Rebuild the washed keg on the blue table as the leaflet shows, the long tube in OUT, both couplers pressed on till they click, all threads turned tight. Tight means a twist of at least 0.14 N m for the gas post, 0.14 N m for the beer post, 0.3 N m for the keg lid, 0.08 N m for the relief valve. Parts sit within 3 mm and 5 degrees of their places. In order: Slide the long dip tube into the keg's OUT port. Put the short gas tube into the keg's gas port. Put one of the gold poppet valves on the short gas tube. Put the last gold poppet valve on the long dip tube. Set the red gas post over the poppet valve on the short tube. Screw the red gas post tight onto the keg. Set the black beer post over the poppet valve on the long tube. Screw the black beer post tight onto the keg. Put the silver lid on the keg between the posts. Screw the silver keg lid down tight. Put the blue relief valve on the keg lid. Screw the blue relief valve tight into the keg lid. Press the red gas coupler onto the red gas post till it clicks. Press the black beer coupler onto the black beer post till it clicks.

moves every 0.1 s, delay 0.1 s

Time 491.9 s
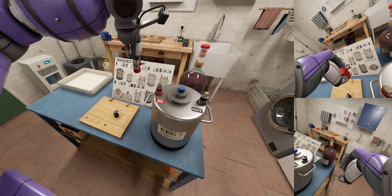C542 R601533286475593526521479595020t515529625i524564625m506564625r490540566e618528184 L490542345499600502516502401017t515469624i524437625m506437625r490457556e418511307 E518543

L520494486500475500500e539470502
L520497485500475500500e539470498
L520499485500475500500e540471495
L520500485500475500500e541473492
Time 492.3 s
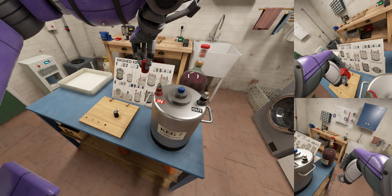C542 R601533286475593526521479595020t515529625i524564625m506564625r490540566e618528184 L499540338498600502552502415017t514469624i524437625m506437625r490457556e435498308 E518543

L520499485500475500500e541475489
L520500485500475500500e540479488
L520502485500475500500e540484488
L518505486500476500500e535494493
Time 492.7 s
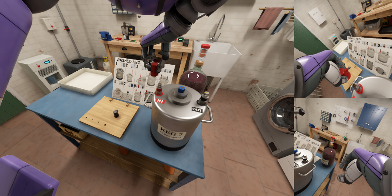C542 R601533286475593526521479595020t515529625i524564625m506564625r490540566e618528184 L508540331497600501583503444017t514469624i524437625m506437625r490457556e457486303 E518543

L512511490500484499500
L507514495500494499500
L502510499500499500500
hold
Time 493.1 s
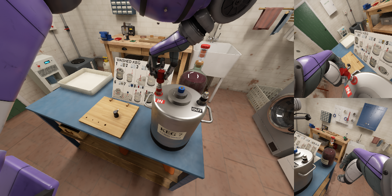C542 R601533286475593526521479595020t515529625i524564625m506564625r490540566e618528184 L512544328498600501590503457017t514469624i524437625m506437625r490457556e464488303 E518543

Lt503475491i498515495
hold
L500500500
L500501500499500501500
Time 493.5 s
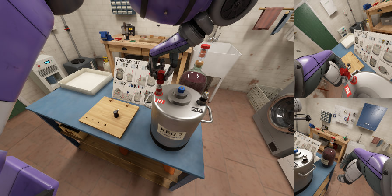C542 R601533286475593526521479595020t515529625i524564625m506564625r490540566e618528184 L512545328498600501590503457017t514469624i524437625m506437625r490457556e464488303 E518543

L500502501
L500503501
L500503501
L500503500
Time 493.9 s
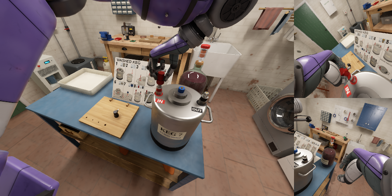C542 R601533286475593526521479595020t515529625i524564625m506564625r490540566e618528184 L512546328497600500590503457017t514469624i524438625m506437625r490457556e464488303 E518543

L500504500
L500504500t504475490
L499504500
hold
